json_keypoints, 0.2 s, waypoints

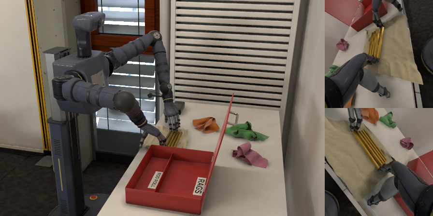R 399 20 818, -3 -6 -100, 90 43 -5, 96, tips 16 -12 123, 21 93 127, 4 106 125, -13 107 121, -28 104 102. L 403 287 819, 0 7 -100, -58 81 5, 96, tips 15 12 123, 21 -101 125, 4 -106 125, -13 -107 122, -28 -104 102. Base. Camera 1031 -1624 1747, -31 87 -38, 94 33 0
{"right": {"points": [403.2, 26.9, 937.9, 347.1, -5.0, 821.2, 451.5, 45.2, 815.1], "thumb": [15.5, -11.8, 122.8], "index": [21.4, 92.6, 126.9], "middle": [4.1, 106.5, 125.3], "ring": [-12.6, 106.6, 121.4], "little": [-28.1, 104.2, 102.3]}, "left": {"points": [403.1, 278.5, 938.5, 369.4, 333.7, 821.9, 437.1, 239.7, 815.5], "thumb": [15.2, 12.4, 122.9], "index": [21.2, -101.3, 125.1], "middle": [4.1, -106.3, 125.4], "ring": [-12.9, -107.4, 122.0], "little": [-28.3, -104.2, 102.3]}, "base": [0.0, 0.0, 0.000]}

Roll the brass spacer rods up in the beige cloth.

{"right": {"points": [402.4, 30.9, 938.8, 346.3, -1.4, 822.3, 449.9, 50.5, 815.8], "thumb": [15.4, -12.3, 123.7], "index": [25.6, 98.8, 126.1], "middle": [4.3, 106.2, 125.0], "ring": [-12.4, 106.6, 121.2], "little": [-28.5, 104.5, 102.0]}, "left": {"points": [402.9, 276.0, 939.3, 369.4, 331.1, 822.7, 436.2, 236.5, 816.5], "thumb": [15.0, 12.0, 122.6], "index": [24.2, -106.3, 123.1], "middle": [4.4, -106.7, 125.3], "little": [-27.7, -104.1, 102.2]}}
